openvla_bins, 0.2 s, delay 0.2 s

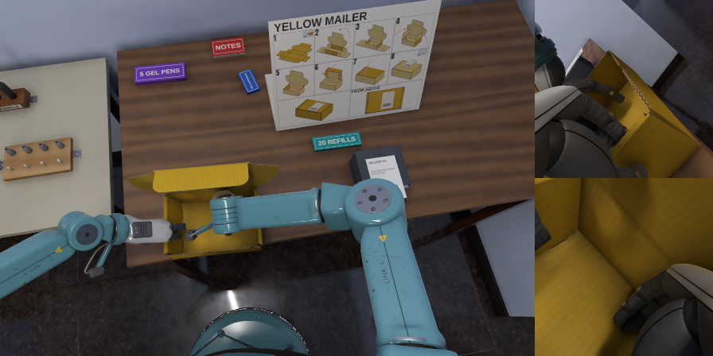R -103 111 949, 4 61 79, -18 -78 60, 39, tips 15 19 124, 21 72 125, 4 75 125. L -238 137 910, 11 17 98, -99 12 9, 13, tips 17 -34 123, 21 -62 125, 4 -62 125. Base. Camera 1736, 1 -34 -94

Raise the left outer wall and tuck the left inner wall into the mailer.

128 128 128 128 128 128 115 128 128 128 128 129 128 128 128 128 125 128 128 129 137 125 1 128 126 126 128 130 127 128 130 127 128 128 128
